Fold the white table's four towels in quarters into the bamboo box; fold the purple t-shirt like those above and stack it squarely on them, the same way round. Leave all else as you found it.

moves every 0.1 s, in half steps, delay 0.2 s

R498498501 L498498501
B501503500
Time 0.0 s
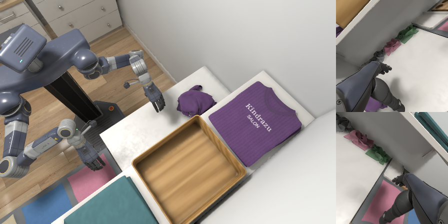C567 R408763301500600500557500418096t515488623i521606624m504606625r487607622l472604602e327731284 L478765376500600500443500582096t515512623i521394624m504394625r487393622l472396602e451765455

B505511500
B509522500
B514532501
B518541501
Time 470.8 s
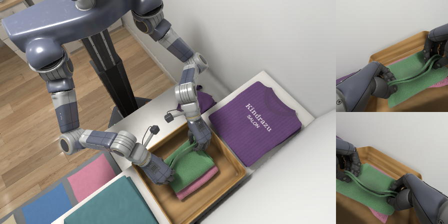C567 R500704276529595506565485426009t515536624i521562626m504558625r487557622l472559609e403703306 L526704299490595472437516576007t515464625i521442625m504442625r487443622l472441609e534703397

Lt500503500m500496501
R497498503t500494500i500502500m500505500r500506500l500506500 L497498503t500506500i500496501m499493501r500494500l500495500
Rt500496500m500504500 Lm500496500
L497500503m500499500
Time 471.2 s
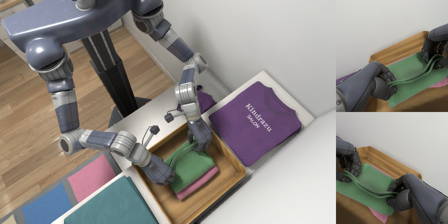C567 R500704276529595506565485426013t515533624i521561625m504560625r487562622l472563609e403703306 L526704299490595472437516576013t515467624i521439625m504438625r487439622l472437609e534703397

R497500503 L499500504
Rt500496500i500503500m500503500r500503500l500503500 Lt500503501i500496500m500497500r500497500l500496500
R499498504m500503500 L497498503m500497500
hold
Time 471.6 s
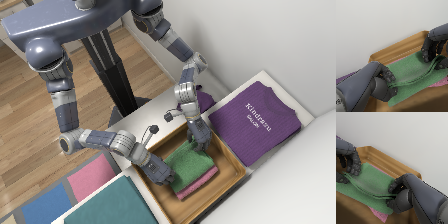C567 R500704276529595506565485426018t515531624i521563625m504563625r487564622l472566609e403703306 L526704299490595472437516576018t515470624i521437626m504437625r487436622l472434609e534703397

hold
R497498503t500497500i500503500m500503500r500503500l500503500 Lt500503500i500497500m500497500r500497500l500497500
Rm500503500 L499498504
R497498503t500496500i500505500m500505500r500505500l500505500
R497496505t500496500 L497496505t500504500i500497500m500496500r500496500l500497500
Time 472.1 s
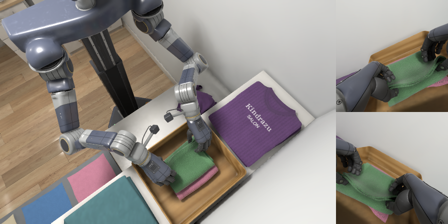C567 R500704277529595506565485426025t515527624i521566625m504567625r487567622l472569609e403703306 L526704299490595472437516576025t515473625i521433626m504433625r487433622l472430609e534703397

Rt500496500i500505500m500504500r500504500l500504500 Lt500503500m500497500r500497500
R497498505t500496500i500504500m500504500r500504500l500504500 L497496505t500505500i500495500m500495500r500495500l500495500
R497498505t500496500i500504500m500504500r500504500l500504500 Lt500502500i500497500m500498500r500498500l500497500
R497496503t500495500i500504500m500504500r500504500l500504500 L497498503t500505500i500494500m500495500r500495500l500494500
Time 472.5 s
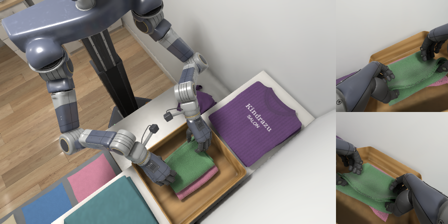C567 R499704277529595506565484426035t515522624i521572625m504572625r487572622l472574609e403703306 L526704300490595472437516576033t515477625i521429626m504429625r487428622l472427609e534703397

R497496503i500504500m500504500r500504500l500504500 L497498503t500503500i500498500m500498500r500498500l500498500
Rt501495500i500505500m500505500r500505500l500505500 L497496505t500507500i500494500m500494500r500494500l501494500
R497498505 Lt500503500i500498500m500498500r500498500l501498500
R497496505t500495500i500504500m500504500r500504500l500504500 L497496503t501506500i500494500m500494500r500494500l500494500
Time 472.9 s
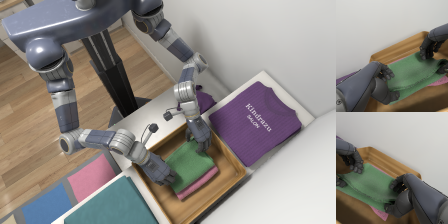C567 R499703277529595506565484426046t514516624i521578625m504578625r487578622l472580609e403703306 L525704300490595472437516576043t514482625i521424626m504424625r487423622l472421609e534704397

Ri500503500m500503500r500503500 L497496503t501502500i500498500m500497500r500497500l500498500
R500494502t500495500i500505500m500505500r500505500l501503500 L497496503t500506500i500494500m500493500r500494500l501497500
Ri500503500m500503500r500503500l500503500 L499496504t500503500i500497500m500497500r500497500l500498500
R497496503t500495500i500505500m500505500r500505500l500505499 L499496504t500506500i500494500m500494500r500494500l500496500
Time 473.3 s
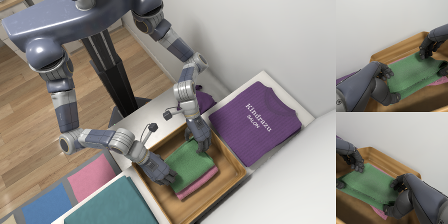C567 R499703278529595506565485426056t515511624i521582625m504582625r487583622l472585609e403703306 L525703301490595472437516576054t515487625i521419626m504419625r487418622l472416609e534703397

R497496503i500503500m500503500r500503500l500503500 Ll500496500
R497496503t500495500i500505500m500505500r500505500l500503499 L498496501t500506500i500494500m500494500r500494500l500496499
R499496504t500497500i500502500m500502500r500502500 L498494501t500505500l500495498
R499496504t500495500i500505500m500505500r500505500l500505498 L497496503t500506500i500495500m500495500r501495500l500495498
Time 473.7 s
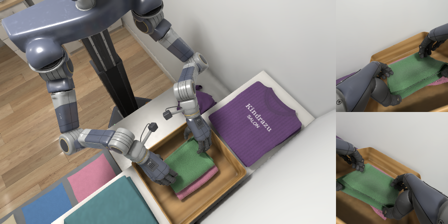C567 R499702278529595506565485426066t515507624i521587625m504587625r487588622l472590609e403703306 L525703301490595472437516576065t515493625i521413626m504413625r487412622l473411609e534703397

R497494503 L497496503
R497490503 L499490504
R498484501 L499482504l499497499
R496470501 L499470504
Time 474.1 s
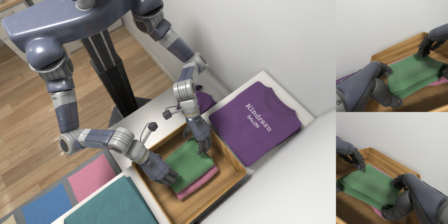C567 R498701278529595506565484426076t515501624i521593625m504592625r487593622l473592608e403702306 L525702301490595472437516576078t515500625i521407626m504407625r488406622l473408608e534703397

R494458501t500501500i500499500m500499500r500499500l499501500 L501458506t500498500i500502500m500502500r500502499l499499500
R492450500497498505500e508460477 L502450507503506495500t500496500i500501500m500501500e519458482
R490448500493496511500t500503500i500496500m500496500r500497500l500498501e511450474 L505446505508512492500t500499500m500503500l500503501
R487448501493494513500t500507501m500499500r500497500l500498501e512448476 L507446506511516490500t500497500i500502500m500503500r500502500
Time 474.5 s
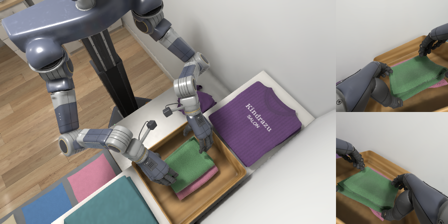C567 R498694278529596505565485426076t515501624i521592625m504593625r487593622l472593608e404697302 L525694302490596472437516576076t515499625i521408626m504408625r488408622l472406607e537697394

R487450501492492515500t500505500i500496500m500497500l500498501 L507450506513520489500m500505500r500504500l500504501
R485454501490492516500t500505500i500497500m500499500r500496500l500497501 L508454508514520487500
R483456502490492516500t501510500i500494501m500496500r500495500l500496501 L508456508514520487500t500497500i500503500m500504500r499505500l500503501
R481462502492494515500t500501500i500498500m500499500 L506462508512518486500
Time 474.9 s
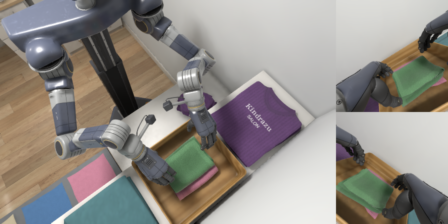C567 R495683277519598501570487430067t515507624i521588625m504590625r487590622l472591609e407686298 L527683303495598482449513585070t515496625i521410626m504412625r488411621l472410609e541685390

R481470502493496513500t500507500i500495500m500497500l500498500 L506468508509516490500t500497500m500502500l500502500
R485480501494496509500t500497500i500500499m500497500 L505478505506512493500t500497500i500502500
R491488502497498505500 L503488503505506495500i500502500m500501500
Rt500496500i500501500 Li500503500
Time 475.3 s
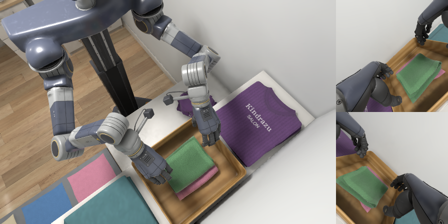C567 R491676277508599495574490434057t515513624i521583625m504587625r487586622l472587609e408678295 L529676304502600490462510592065t515493625i521412626m504415625r487415621l472413609e542678388

R498498501 Li500499500m500501500
L497498503t500492500i500502500m500503500
Lt500498500i500500499m500501500
R497498503m500499500r500499500 Lt500501500
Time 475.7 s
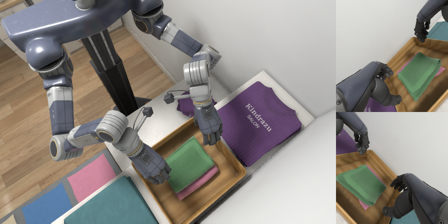C567 R490675277507600494575491434060t515510624i521584625m504585625r487585622l472587609e408678295 L530675304503600492464508593062t515492625i521414626m504415625r487415621l472413609e542677388

R490498508500498500500 L496500509i500501500m500499500
R480500514r500497500l500498500 L489500520t500501500r500501500l500501500
R465500524t500506500i500496500m500499500 L481500535498502500500
R450500535498498500500t500503500m500497500r500497500l500498500 L474500549t500498500i500502500m500501500r500502500l500502500
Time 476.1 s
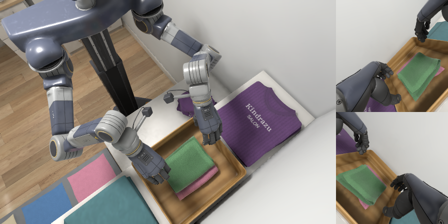C567 R489675277507600494575491435060t515510624i521584625m504584625r487585622l472587609e407679295 L529675306503600492463508593059t515490625i521415625m504416625r487415621l472413609e542678388

R439502541498496500500t500504500i500497500m500498500r500498500l500498500e458520502 L470502563498500500500t500496500i500502500m500502500e510516525
R431504545500496500500t500510499i500495500m500496500r500497500l500496500e454522503 L467504568498500500500t500499500r500502500e511516530
R429506544499494498500t500501500i500499500m500499500l500497500e445524507 L466508570498500500500t500495500i500503500m500502500e518506537
R430510543497492495500t500507500i500495500m500497500r500496500l500497500e424518508 L466510570496500499500t500501500i500501500m500501500e527492550
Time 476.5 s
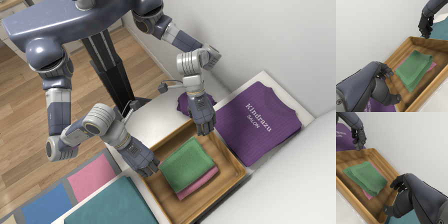C567 R480675283508599493576490436053t515513624i521580625m504582625r487582622l473584609e401682295 L524675315504599490464510593056t515489625i521417626m504417626r487416621l472415609e544681392

R428520542497490495500t500498500i500499500m500496500e404514514 L468516572496498499500e532480563
R426528542497488495500t500505500i500497500m500498500r500496500l500497500e408532529 L467526574496498499500m500499500e532476572
R429534538497488495500t500499500i500499500m500497500e425556545 L470534571496498499500e529478573
R432538535496486493500t500504500i500498500m500499500r500497500l500497500 L476540564496498499500e515500565
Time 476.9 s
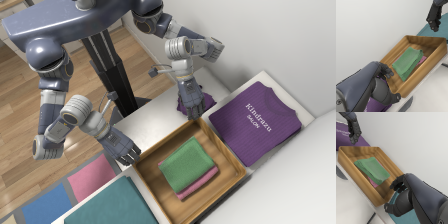C567 R462679293512599491580485442043t515519624i521576625m504578625r487577622l473580609e379689299 L516679332505599487463514592054t515488625i521419626m504419626r487418621l472416609e551678408

R436542527496486493500t500510498i500494499m500496499 L488546549494496499500e501528554
R439544520496484493500t500499500i500499500m500498500r500497500l500496500 L498552534494496499500e491546551
R444548517494482490500t500504500i500497500m500497500l500497500 L504562524493498496500e485556562
R447550514495482488500t500498501m500498501r500497500 L507572520493496496500
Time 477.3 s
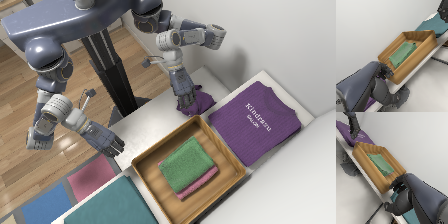C567 R447688300519598489584478451033t515525624i521572625m504575625r487574622l473576609e365706316 L512689344507598483461519590055t515488625i521419626m504418626r487418621l472416609e552683421

R454546511495482488500t500502500i500499500m500499500l500498500 L507572520493496496500
R463542507494484490500t500508498i500496499m500497499r500498500l500498500 L506566516495498497500
R474532504497490495500t500502500i500499500m500499500 L506548510496498499500
R484520500499494498500t501508498i500496499m500497499 L505530505
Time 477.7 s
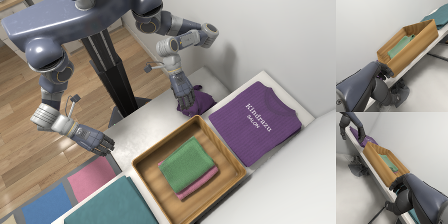C567 R437698302529595488588468464032t515525624i521571625m504573625r487571622l473573609e365724342 L514704348510597478460525588055t515488625i521419626m504418626r487418621l472416609e545697437

Rt500495501i500500501m500498500 L501516502498500500500
hold
R498500501
hold
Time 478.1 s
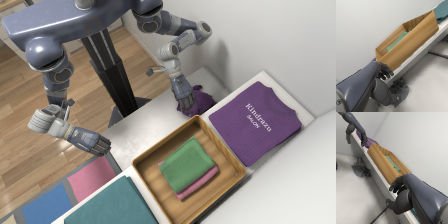C567 R434702302532594489588466468026t516528623i521568625m504570625r487570622l473572609e367726347 L515710349511596476459526587055t515488625i521419626m504418626r487418621l472416609e542700442

hold
R499504504e498504500 L500504502
R500516502e498516500 L500516502e505512497
R498528501e498528500 L498528501e505524497
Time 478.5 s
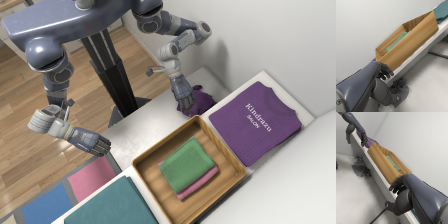C567 R434703302532594489588466468030t515524624i521569626m504569625r487570622l473572609e367727347 L514711349511596476459526587055t515488625i521419626m504418626r487418621l472416609e542700442

R498538501e500538502 L498538501e500536498
R500546502e504544507 L500546502e497544503
R500548502e508546508 L500548502e495546505
R500546502e506544508 L500546502e497544503
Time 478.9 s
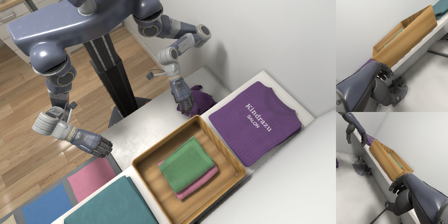C567 R434711302532594489588466468030t515524624i521569626m504569625r487570622l473572609e367735348 L514719349511597476459526588055t515488625i521419626m504418626r487418621l472416609e542708442

R498542501e501542502 L500542502e500542502
R498540501e498540500 L498540501e500542498
R498536501e497538495 L498536501e501540496
R500536502e499538496 L498536501e500538498
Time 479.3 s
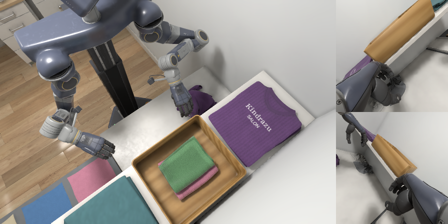C567 R434721302532594488588466468030t515524624i521569626m504569625r487570622l473572609e368745349 L515729349511596476459526587055t515488625i521419626m504418626r487418621l472416609e541718443

R500538502e500540500 L500538502e500538500
R499536504e499538498 L499536504e502538499
R499538504e498540500 L499538504e500540498
R500540502e498540500 L498540501e500540498
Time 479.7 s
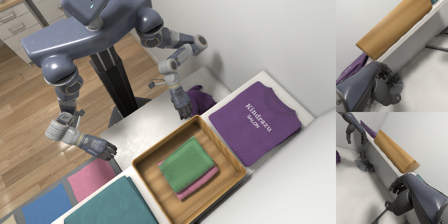C567 R434729302532594489588466468030t515524624i521569626m504569625r487570622l473572609e368751349 L515737349511596476459526587055t515488625i521419626m504418626r487418621l472416609e541724443

R498540500e498540500 L500540502e500540498
R498540501e500540498 L500540502e500540498
R498540501e500540498 L500540502e500540498
R500536502e497538495 L498536501e501540496
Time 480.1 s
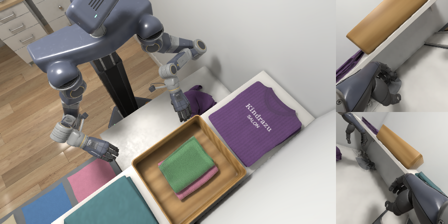C567 R434738302532594488588466468030t515524624i521569626m504569625r487570622l473572609e368760349 L514746349511596476459526587055t515488625i521419626m504418626r487418621l472416609e541733443

R500528502e491532487 L498528501e504536491
R500518502e489524485 L500518502e506524491
R498508501 L500508502
hold
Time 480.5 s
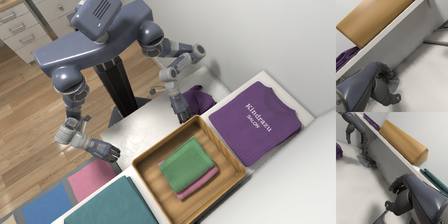C567 R434745302532594489588466468030t515524624i521569626m504569625r487570622l473572609e367769348 L514753349511596476459526587055t515488625i521419626m504418626r487418621l472416609e542742442

hold
hold
R500500502
L500502500
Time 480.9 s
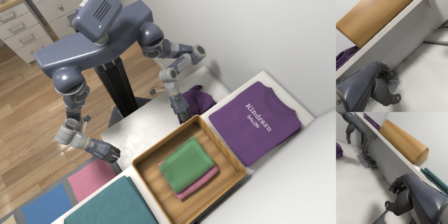C567 R434746302532594489588466468030t515524624i521569626m504569625r487570622l473572609e367770347 L514754349511596476459526587055t515488625i521419626m504418626r487418621l472416609e542743442

L500510498
L503522497
L508540492
L514556487
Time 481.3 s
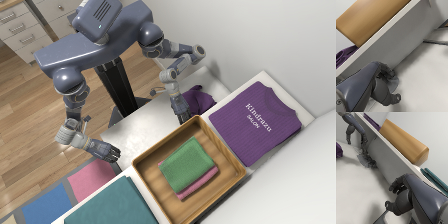C567 R434746302532594489588466468030t515524624i521569626m504569625r487570622l473572609e367770347 L515756348511596476459526588055t515488625i521419626m504418626r487418621l472416609e541744443

L520568478
L526574471e485512509
L529572466502500500500e492510498
L530566462e492514490
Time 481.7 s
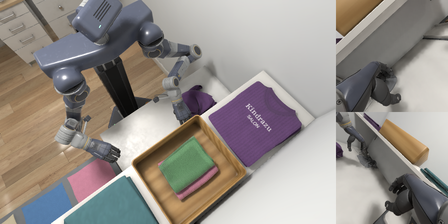C567 R434746302532594489588466468030t515524624i521569626m504569625r487570622l473572609e367770347 L519769344511597476459526588055t515488625i521419626m504418626r487418621l472416609e537748447

L533560457e495512480
L539556452e500510473
L539546452e502508467
L533538457e504506468
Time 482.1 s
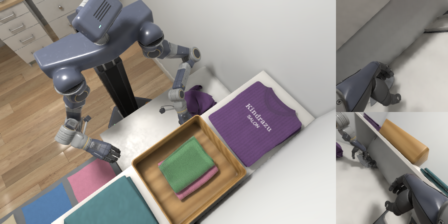C567 R434746302532594489588466468030t515524624i521569626m504569625r487570622l473572609e367770347 L527785333510597477459525588055t515488625i521419626m504418626r487418621l472416609e536751443

L525524467e504502474
L515512481e502502484
L506504493e500502492
Le500500498
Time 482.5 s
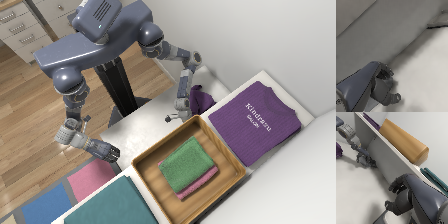C567 R434746302532594489588466468030t515524624i521569626m504569625r487570622l473572609e367770347 L534791326510597477459525588055t515488625i521419626m504418626r487418621l472416609e537751438

L500498502
hold
hold
hold
L500498500
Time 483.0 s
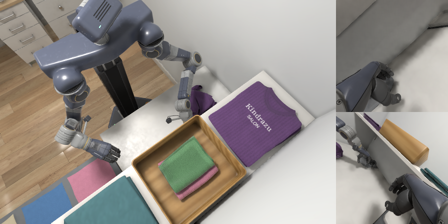C567 R434746302532594489588466468030t515524624i521569626m504569625r487570622l473572609e367770347 L534791326510597477459525588055t515488625i521419626m504418626r487418621l472416609e537751437

hold
L500500500
hold
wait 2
L504498501500502500500
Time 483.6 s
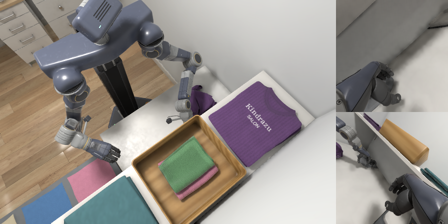C567 R434746302532594489588466468030t515524624i521569626m504569625r487570622l473572609e367770347 L534792325510597477459525588055t515488625i521419626m504418626r487418621l472416609e537751437

L511498498500506500500i500499500
L520500495502512499500
L529500493502518500500m500499500r500499500l500499500
L535502490502524500500
L542502490504526501500t500501500i500499500
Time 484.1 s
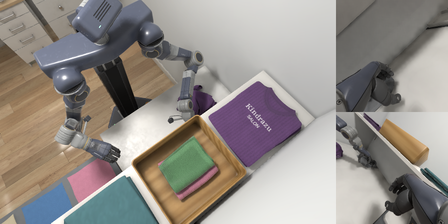C567 R434746302532594489588466468030t515524624i521569626m504569625r487570622l473572609e367770347 L537792324509597478465524591055t515488625i521418626m504418626r487418621l472416609e542745437

L544502488504528501500
L542502490504526501500
L535500492504520501500
L530498495502514500500e519420457
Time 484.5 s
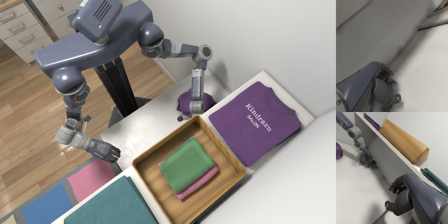C567 R434746302532594489588466468030t515524624i521569626m504569625r487570622l473572609e367770347 L546793322504598479485521596057t515489625i521417626m504417625r487417621l472415609e552724431

L526500496502512500500e508454469
L528502495504514501500e500498484
L537504493504520499500e491548502
L537506491504524501500
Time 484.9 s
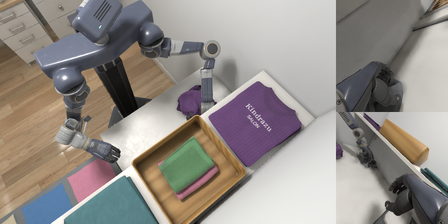C567 R434746302532594489588466468030t515524624i521569626m504569625r487570622l473572609e367770347 L554793320502598481496519598057t515489625i521417626m504417625r487417621l472415609e555714425

L536508495504524501500
L530506495504520499500
L521504497502514499500
L511502498502508499500
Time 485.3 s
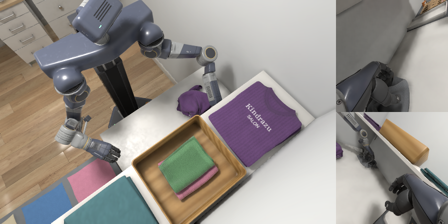C567 R434746302532594489588466468030t515524624i521569626m504569625r487570622l473572609e367770347 L561794319499599484510516598057t515489625i521417626m504417625r487417621l472415609e552725424

L506500501
hold
hold
hold
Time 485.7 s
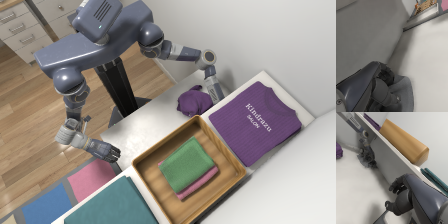C567 R434746302532594489588466468030t515524624i521569626m504569625r487570622l473572609e367770347 L565795318498599486517514598057t515489625i521417626m504417625r487417621l472415609e551727421

hold
L498498501
L496498501
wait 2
L498502500
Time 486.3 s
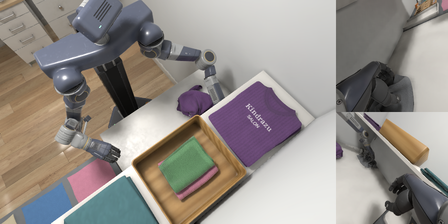C567 R434746302532594489588466468030t515524624i521569626m504569625r487570622l473572609e367770347 L565795318498599486517514598057t515489625i521417626m504417625r487417621l472415609e552727421

L497506495502496500500
L496512491504492501500
L497518487506488499500t500499500m500501500
L496524483506484499500t500500499
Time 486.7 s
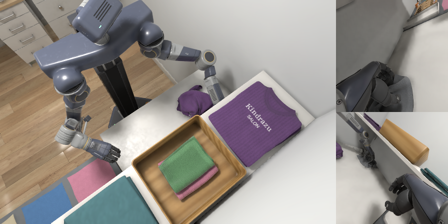C567 R434746302532594489588466468030t515524624i521569626m504569625r487570622l473572609e367770347 L564796317498599487515513598057t515489625i521417626m504417625r487417621l472415609e551727420

L494526482506484499500e498486465
L495528486508484500500i500501500e499482463
L498528489508484500500e496490466
L498532493504488499500e492508475
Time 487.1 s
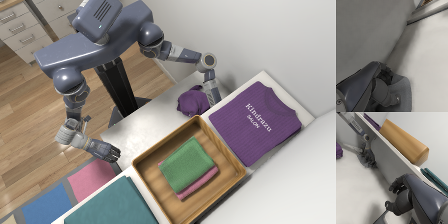C567 R434746302532594489588466468030t515524624i521569626m504569625r487570622l473572609e367770347 L564802314499600492505508600056t515489624i521417626m504418626r487417621l472415609e551725415

L497532495
L496530499
L498524500
L498516500
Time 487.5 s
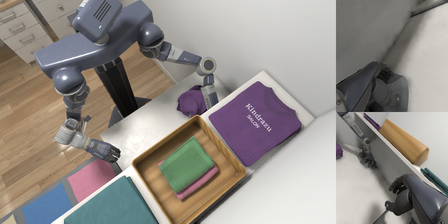C567 R434746302532594489588466468030t515524624i521569626m504569625r487570622l473572609e367770347 L564810312500600496497504600056t515489624i521418626m504418626r487417621l472415609e549727409

L498510501
hold
L500502502502500500500m500499500
Lt500496501i500503500m500503500r501504500l500504500
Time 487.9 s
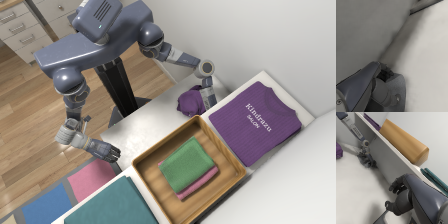C567 R434746302532594489588466468030t515524624i521569626m504569625r487570622l473572609e367770347 L564813312500600495497505600056t515489624i521418626m504418625r487417621l472415609e548730408

Lt500492500m500502500r500507500l500507500
Lt501484498i500508499m500505499
Lt501478496i500512498m500507499r500506500l500505500
Lt501481496i500511498m500508499r500506500l500505500
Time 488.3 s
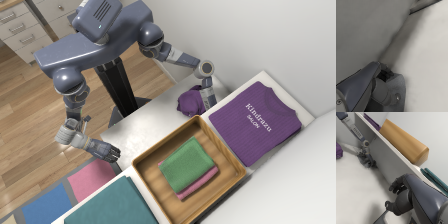C567 R434746302532594489588466468030t515524624i521569626m504569625r487570622l473572609e367770347 L564813312500600496497504600048t515484624i521421626m504420625r487420621l472420609e548730408

L499500504t501487497i500509499m500508499r500507500l500506500
Li500506500m500507500r500508500l500506500
Lt500496500i500505500m500506500r500508500l500506500
Lt500496500i500504500m500505500r500507500l500505500
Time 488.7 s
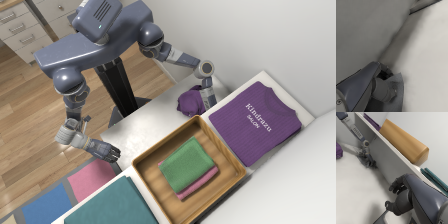C567 R434746302532594489588466468030t515524624i521569626m504569625r487570622l473572609e367770347 L564813312500600496497504600019t516464620i521433624m504428624r487426621l472426609e548730408

Lt500493499i500505499m500506499r500506500l500505500
Lt500493498i500506499r500506500l500505500
Lt500491497i500506498m500505499r501506500
Li500507498m500505499l501503500
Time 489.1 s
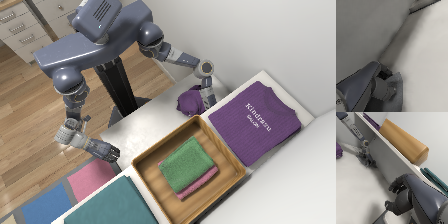C567 R434746302532594489588466468030t515524624i521569626m504569625r487570622l473572609e367770347 L564813312500600496497504600009t516461621i521438624m504435624r487433622l472433609e548730408

Lt501490497r500505499l501502500
Lm500505500l500502500
Ll500502500
Lt501489496i500507499m501505499r501505499l500502500
Lm501506499l500502500
